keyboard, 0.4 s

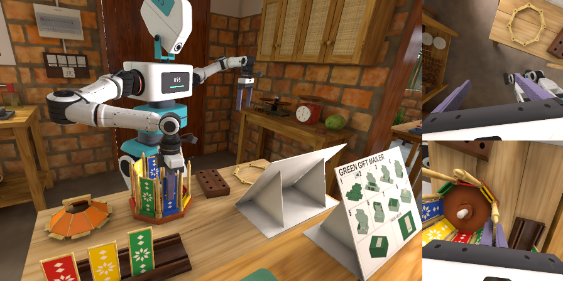R -119 439 613, -2 100 -1, 49 0 -87, 4. L 210 238 1267, 0 100 0, -53 0 -85, 128. Base. Camera 538, 2 35 94, 100 -6 0

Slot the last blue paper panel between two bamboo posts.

R> a1 f8 x4
